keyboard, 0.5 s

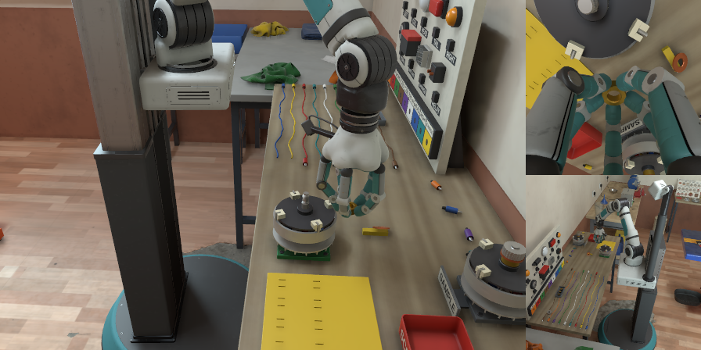R 151 443 648, 0 100 -1, 99 0 -12, 21, tips 0 -17 146, 17 -5 146, 11 16 146, -11 15 146, -17 -5 147. Base. Camera 565, 0 51 86, 100 0 0

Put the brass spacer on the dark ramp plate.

> a67 r23 w37 x15
